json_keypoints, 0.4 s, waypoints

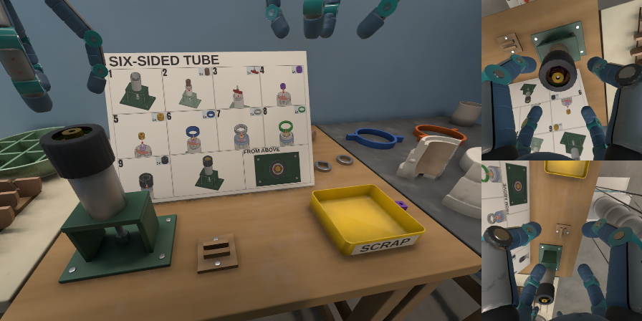R 363 -164 305, -1 0 -100, -72 69 1, 63, tips 0 -38 123, 38 0 123, 0 38 123, -38 0 123. L 406 106 253, 0 1 -100, -40 91 1, 76, tips 0 45 123, 44 0 123, 0 -45 124, -45 0 124. Base. Head -16 32. Camera 162 -25 295, 81 -23 -53, -28 -96 0
{"right": {"points": [364.1, -164.5, 424.5, 392.8, -192.6, 304.1, 333.1, -135.4, 305.0], "thumb": [0.0, -38.3, 123.2], "index": [37.9, 0.0, 123.2], "middle": [0.0, 37.9, 123.2], "ring": [-37.9, 0.0, 123.2]}, "left": {"points": [406.1, 105.4, 373.2, 386.2, 150.2, 253.6, 424.9, 62.3, 252.8], "thumb": [0.0, 44.8, 123.3], "index": [44.4, 0.0, 123.2], "middle": [0.0, -44.6, 123.6], "ring": [-44.6, 0.0, 123.6]}, "base": [0.0, 0.0, 0.000], "head": [-0.281, 0.563]}

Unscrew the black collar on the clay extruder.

{"right": {"points": [364.4, -164.0, 424.5, 393.0, -192.8, 304.1, 333.0, -135.1, 304.8], "thumb": [0.0, -38.5, 123.0], "index": [38.2, 0.0, 123.2], "middle": [0.0, 38.2, 123.2], "ring": [-38.2, 0.0, 123.2]}, "left": {"points": [411.4, 97.9, 313.7, 394.3, 136.2, 194.0, 427.4, 61.2, 193.4], "thumb": [0.0, 35.2, 121.8], "index": [32.2, 0.0, 121.1], "middle": [0.0, -32.5, 121.5], "ring": [-32.5, 0.0, 121.5]}, "base": [0.5, 0.0, 0.000]}
